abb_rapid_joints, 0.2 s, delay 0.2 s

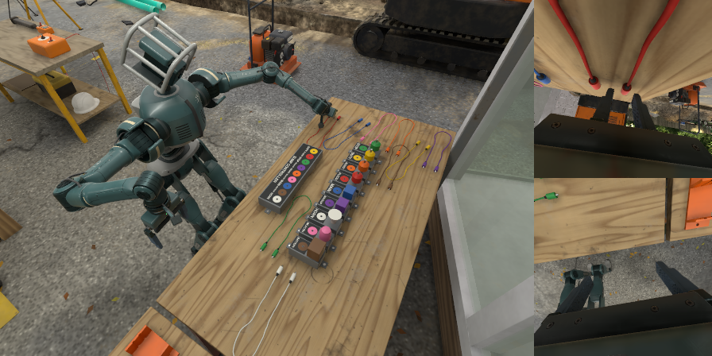R joints 132 75 -111 96 -78 108 -159, 399 -442 235, 0 0 -100, 0 -100 0, 110. L joints 91 55 -118 63 51 -75 -72, 534 628 27, 7 76 -64, -100 9 1, 32. Torso joints 369. Base. Camera 919 -704 988, -36 57 -74, 87 49 -4
T_ROB_R: MoveAbsJ [132.0,75.2,-111.1,95.8,-77.6,108.4,-159.3], vmax, fine, tool0;
T_ROB_R: g_MoveTo 110.0;
T_ROB_L: MoveAbsJ [90.8,54.9,-118.1,62.6,51.3,-74.6,-72.1], vmax, fine, tool0;
T_ROB_L: g_MoveTo 32.3;
Set_torso [369.3];
Set_base [0.0,0.0,0.0];

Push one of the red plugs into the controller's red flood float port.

T_ROB_L: MoveAbsJ [90.0,54.3,-117.8,61.3,51.9,-74.4,-72.3], vmax, fine, tool0;
